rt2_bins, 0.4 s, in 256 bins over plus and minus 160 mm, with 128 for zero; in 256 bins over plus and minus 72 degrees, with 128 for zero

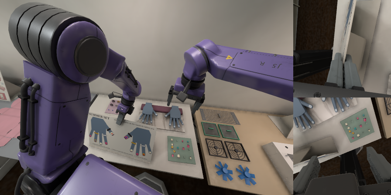R 425 -1 374, 0 0 -100, 0 -100 0, 94. L 321 281 212, -53 20 -83, 85 14 -51, 7. Base. Camera 125 31 705, 63 27 -73, 40 -92 0

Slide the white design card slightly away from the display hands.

0 128 128 128 128 128 128 0 125 129 122 128 128 128 251 128 128 128
